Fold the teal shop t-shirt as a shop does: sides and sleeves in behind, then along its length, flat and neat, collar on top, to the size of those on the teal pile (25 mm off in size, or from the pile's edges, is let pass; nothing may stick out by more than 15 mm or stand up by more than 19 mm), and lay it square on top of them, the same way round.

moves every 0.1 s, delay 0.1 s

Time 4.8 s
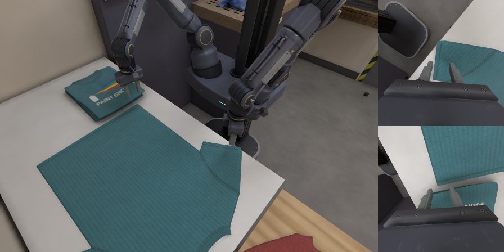C549 R434672447500600500423500437043e458570509 L541674382500600501485501401042e587556408

R498523497500490500500 L506520496499505500500
R499518498500494500500 L504516498
R500516499499497501497 L503515500500501500500
R501513500 L501513500
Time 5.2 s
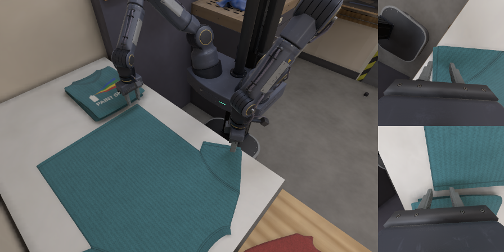C549 R433682445500600501431501428043e453575505 L543682380500600500480500402042e583559403

R501511501500500500500e493508498 L501511500
R501509501 L501508500
R500508501 L500508501
R500506500 L500507501
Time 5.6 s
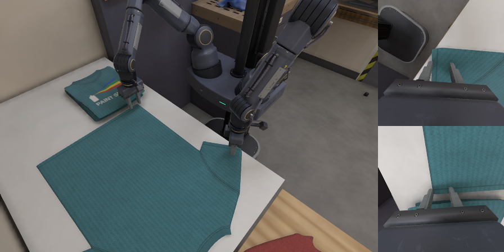C549 R433687446500600500431500427040e450578504 L543687380500600500479500402042e580561400

R501505500 L500505500
L501503500
R501500501
R500499501 L501499501
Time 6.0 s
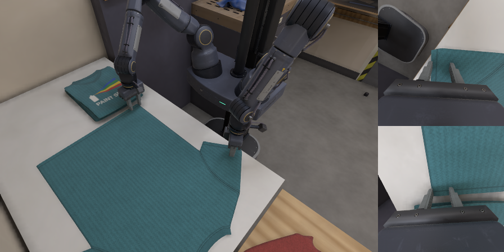C549 R434689445500600500431500427040e449579503 L543689380500600500479500402042e578562398

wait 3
R501499501
L501499501
hold
hold
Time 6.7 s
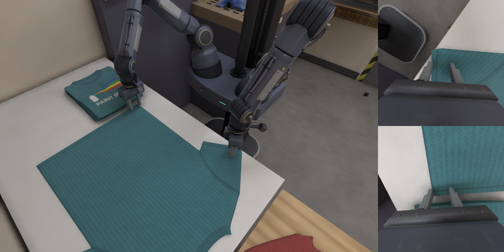C549 R433689446500600500431500427040e449579503 L543689380500600500479500402042e578562398

hold
R500500500 L501500500
R499501499 L500501498
R499502498 L500502498
R499502499 L500502499
R500502500 L501502500
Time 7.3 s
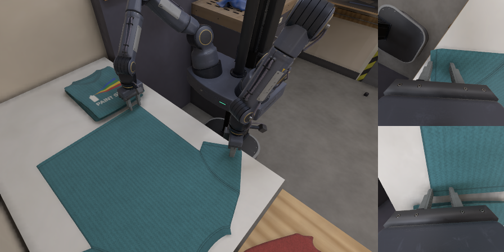C549 R433689445500600500431500427040e449580503 L543689380500600500479500402042e577563398

R501502501
R501502501 L501502501
R501502501 L501502501
R500503500 L501502501
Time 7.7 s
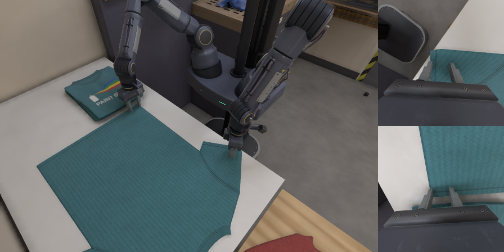C549 R433690445500600500431500427040e449580502 L543690379500600500479500402042e577563397

R501503501 L501502501
R501503501
hold
R501502501
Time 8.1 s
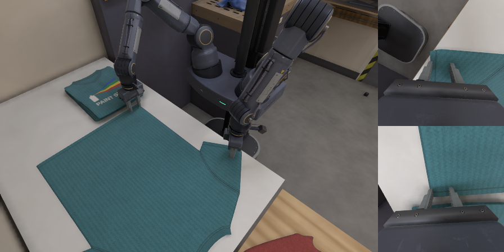C549 R433691445500600500431500427040e448580502 L543691379500600500479500402042e576563397

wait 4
R501502501500500500497 L501502501500500500494
hold
R501502501500500499497 L501501501
hold
R501502501500500500497
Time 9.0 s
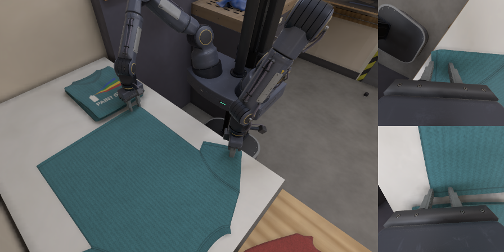C549 R433691445500600500431499427037e448580502 L543691380500600500479500402036e577563397

hold
hold
L501502500
R501502501501500499497 L501502500500500500496
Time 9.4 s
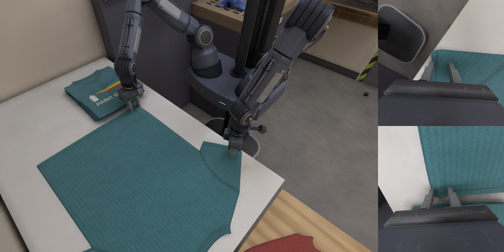C549 R433691445499600499431499428034e449580502 L543691380500600500479500402036e577563397

hold
hold
L501501501
L501501501500500500497
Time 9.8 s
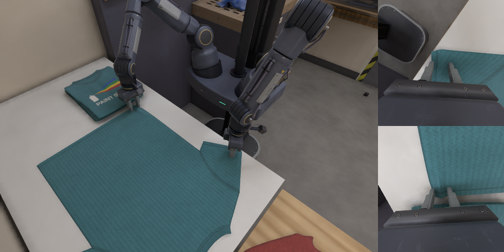C549 R433691445500600500431500428031e448580502 L543691379500600500479500402033e577563397

hold
R501502502500500500497 L501502500500500500497
hold
hold
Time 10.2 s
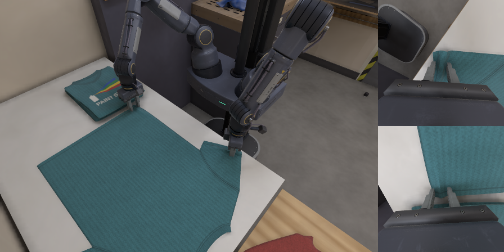C549 R433691445499600500431499427031e448580502 L543691379500600500479500402027e577563397

L501501501
hold
hold
R502502501500500499496 L501502501500500500497
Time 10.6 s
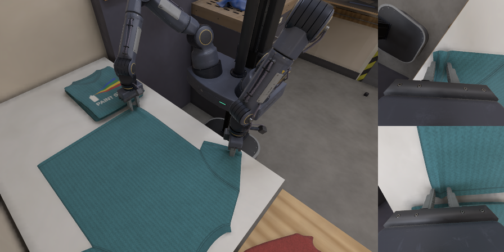C549 R433691445499600500431499427029e448580502 L543691379500600500479500402027e577563397

hold
R501503501501500500497
hold
R502502502
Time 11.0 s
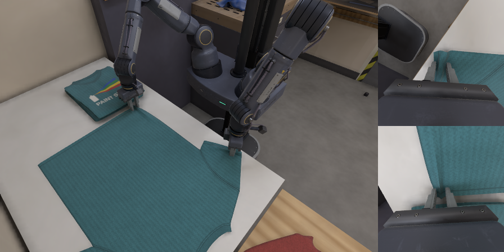C549 R433691445499600500431499427022e448580502 L543691379500600500479500402025e577563397

hold
R501502502500500499497 L501501501500500500496
R501502501500500499496
L500502501500500500497
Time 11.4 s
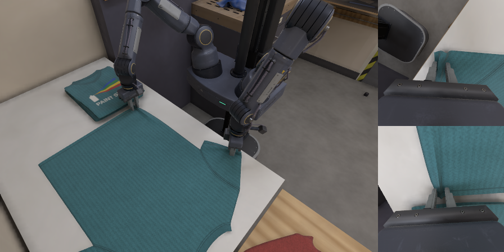C549 R433691445500600500431499428018e449580502 L543691379500600500479500402021e577563397

hold
R502503502500500500497 L501501500500500500497
hold
R502502502 L501502501
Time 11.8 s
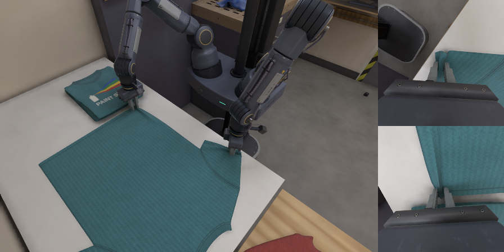C549 R433691445499600499431499428016e448580502 L543691379500600500480500402015e577563397

R502502502501500499500
R501502502501500499496 L501502501499500500497
hold
R501503501
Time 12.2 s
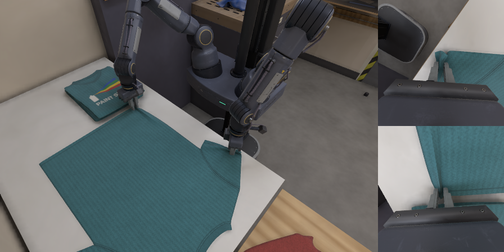C549 R433691445500600500431499428012e448580502 L543691379500600500480500402013e577563397

L500501501500500500497
R502502502500500500497 L500501501500500500496
L501502500
L501502501
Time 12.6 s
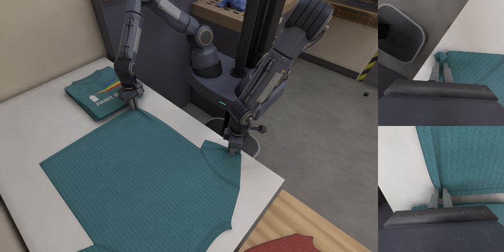C549 R433691445499600499431499428009e449580502 L543691379500600500480500402009e577563397

hold
R501503501501500499497 L501501501500500500497
hold
R501502501 L501502501500500500503
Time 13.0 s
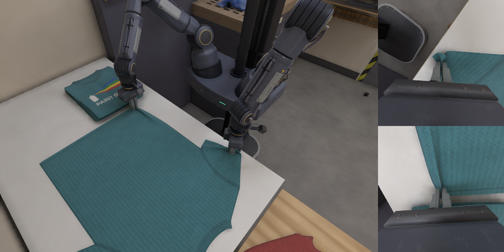C549 R433691445500600500431500428005e448580502 L543691379500600500480500402004e577563397

hold
L501502501501500500495
R501502501500500500490
hold
L501501501
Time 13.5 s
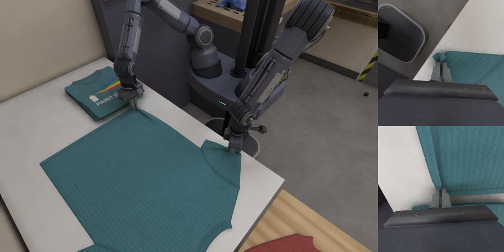C549 R433691445500600500431500428004e448580502 L543691379499600500480500402004e577563397

hold
L501502501
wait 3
R503501503 L502497502500501499500
R505499504 L504492503
R506497506 L504488504499501500500
R506495506 L504486504
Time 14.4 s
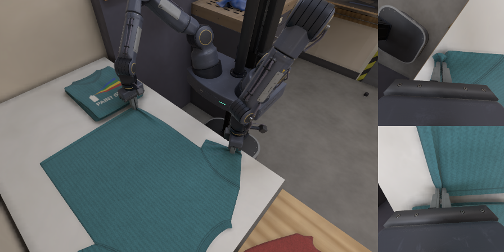C549 R433691445500600500431500428004e449580502 L544689380500600500479501402003e578562398

R507493506 L506484504500501500500
R508493506 L506484504501502500500
R508493506 L507483505
R508493507500500499500 L507483506500501500500
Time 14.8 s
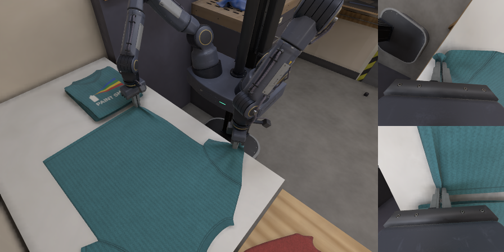C549 R436688448500600500431500427004e451577504 L546683381500600500477500403003e584559403

R509494508 L507484506500502500500
R510494509 L508485506500502499500
R511494509 L509486506
R511494509 L508487507500501500500
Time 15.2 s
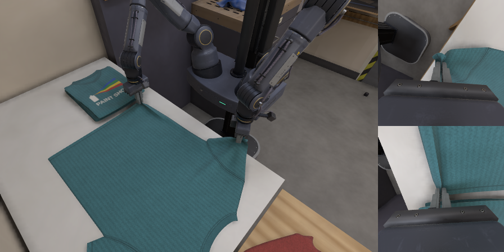C549 R440686451501600500431500427004e453574507 L549676384500600500475500403003e591556409

R511495509 L509487507500502500500
R511495509 L510487508500502500500
R512495510 L510487508500502500500
R513494511 L510487508
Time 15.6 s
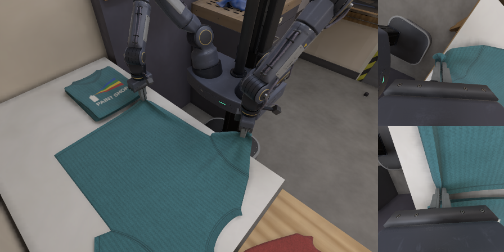C549 R444684454501600500431500428004e456571510 L552671386501600500473500404003e597554415

R513495511 L511488508500502500500
R513495511 L511489509
R513496511 L511489509500501500500
R513496512 L511489509500502500500
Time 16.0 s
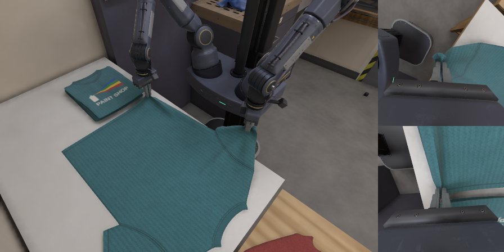C549 R450682459500600500431500428004e460567513 L557665390500600500470500405003e605554421

R513496512 L511491509
R513496511 L510492508500501500500
R513497510 L510493508500501500500
R513497511 L510494509500502500500
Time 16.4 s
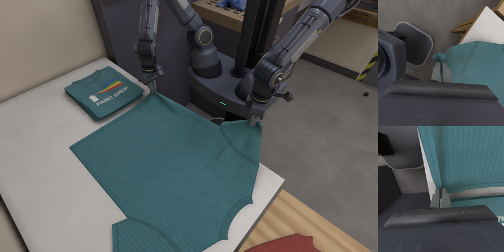C549 R455680463500600500431500427004e464564516 L561661393500600500468500405003e611554428

R512497511 L511494509
R512498510 L510495508500501500500
R511499509 L509496507
R510499509 L508497507500501500500
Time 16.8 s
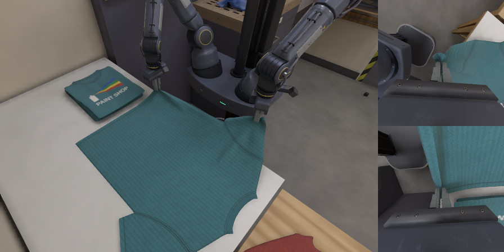C549 R460679467500600500431500428004e468562519 L565659396500600500466500406003e616555434

R509499509 L508498506
R508499507 L507498505
R505499504 L504499503
hold
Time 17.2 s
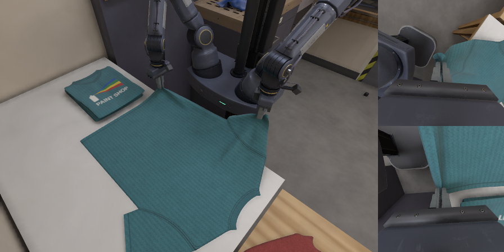C549 R464679471501600500431500427004e471560521 L568658399500600500466500406003e620556438

hold
L501499501
L501499501
hold
